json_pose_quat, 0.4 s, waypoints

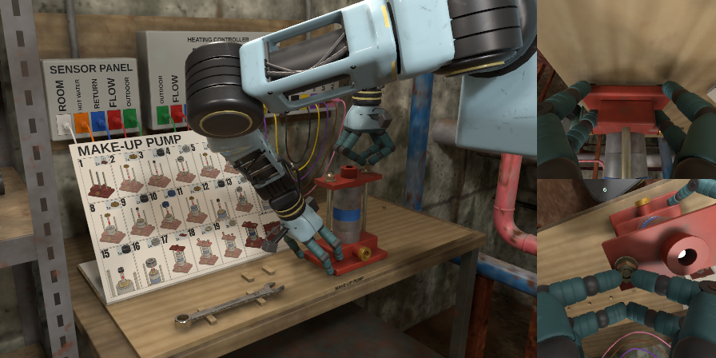R 380 -117 203, 0 0 -100, 53 85 0, 7, tips 19 -11 108, 19 12 108, -19 5 108, -19 -6 108. L 394 15 43, -12 -53 -84, 97 -23 0, 73, tips 19 45 131, 19 -45 131, -19 -38 132, -19 37 132. Base. Camera -110 757 464, 63 -73 -28, -76 -65 0
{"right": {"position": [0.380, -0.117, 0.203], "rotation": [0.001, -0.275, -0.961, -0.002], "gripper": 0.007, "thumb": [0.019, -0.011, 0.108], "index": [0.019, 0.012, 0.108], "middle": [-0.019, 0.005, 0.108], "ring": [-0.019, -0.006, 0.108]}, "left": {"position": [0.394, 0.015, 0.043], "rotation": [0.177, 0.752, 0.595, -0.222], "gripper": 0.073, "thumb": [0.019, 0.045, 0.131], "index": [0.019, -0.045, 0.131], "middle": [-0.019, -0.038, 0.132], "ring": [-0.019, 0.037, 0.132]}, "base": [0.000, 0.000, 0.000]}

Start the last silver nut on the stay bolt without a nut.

{"right": {"position": [0.368, -0.125, 0.201], "rotation": [0.001, -0.616, -0.788, -0.002], "gripper": 0.000, "thumb": [0.019, -0.005, 0.105], "index": [0.019, 0.003, 0.103], "middle": [-0.019, -0.002, 0.103], "ring": [-0.019, 0.002, 0.102]}, "left": {"position": [0.394, 0.015, 0.042], "middle": [-0.019, -0.019, 0.130], "ring": [-0.019, 0.018, 0.130]}}
